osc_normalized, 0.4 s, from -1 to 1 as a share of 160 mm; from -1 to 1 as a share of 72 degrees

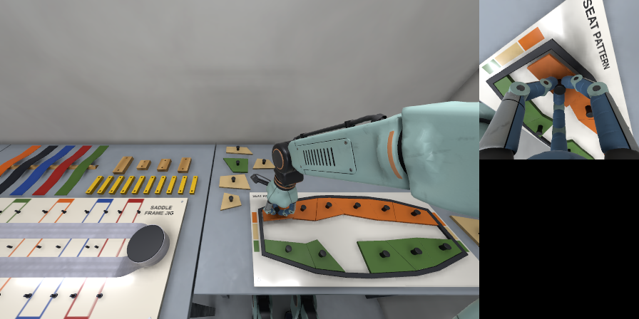R 325 84 48, -4 -1 -100, 51 -86 -1, 9, tips 0 -11 146, 11 6 146, -12 7 146. Base. Head 0 46. Camera 67 210 562, 70 0 -72, 0 -100 0

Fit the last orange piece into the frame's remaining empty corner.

[0.002, 0.000, -0.077, 0.000, -0.006, 0.000, 1.00, 0.000, 0.000, 0.000, 0.000, 0.000, 0.000, 0.000, 0.000, 0.000, 0.000, 0.000, 0.000, 0.000, 0.000]
